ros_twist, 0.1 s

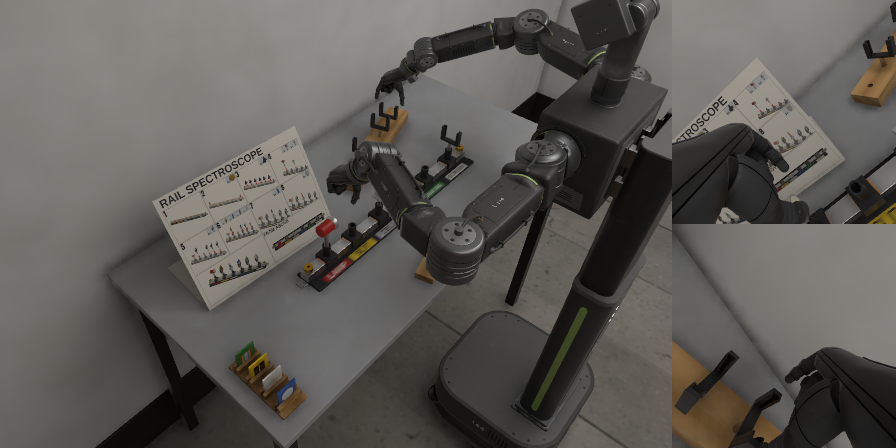R 698 -104 134, 1 0 -100, 96 29 1, 52, tips 12 -4 104, 12 83 105, 6 37 62, -8 33 55, -18 33 50. L 439 393 210, 1 0 -100, -100 0 -1, 21, tips 13 -16 105, 13 -63 106, 5 -37 62, -8 -34 55, -18 -33 50. Base. Camera -224 1142 1113, 48 -52 -71, -74 -68 -1

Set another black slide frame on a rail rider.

right_twist: {linear: {x: 0.000, y: -0.006, z: -0.085}, angular: {x: 0.00, y: 0.00, z: 0.00}}
right_gripper: {position: 0.052}
right_thumb: {thumb_x: 0.000, thumb_y: 0.000, thumb_z: 0.000}
right_index: {index_x: 0.000, index_y: 0.000, index_z: 0.000}
right_middle: {middle_x: 0.000, middle_y: 0.000, middle_z: 0.000}
right_ring: {ring_x: 0.000, ring_y: 0.000, ring_z: 0.000}
right_little: {little_x: 0.000, little_y: 0.000, little_z: 0.000}
left_twist: {linear: {x: 0.000, y: 0.000, z: 0.000}, angular: {x: 0.00, y: 0.00, z: 0.00}}
left_gripper: {position: 0.021}
left_thumb: {thumb_x: 0.000, thumb_y: 0.000, thumb_z: 0.000}
left_index: {index_x: 0.000, index_y: 0.000, index_z: 0.000}
left_middle: {middle_x: 0.000, middle_y: 0.000, middle_z: 0.000}
left_ring: {ring_x: 0.000, ring_y: 0.000, ring_z: 0.000}
left_little: {little_x: 0.000, little_y: 0.000, little_z: 0.000}
cmd_vel: {linear: {x: 0.000, y: 0.000}, angular: {z: 0.00}}
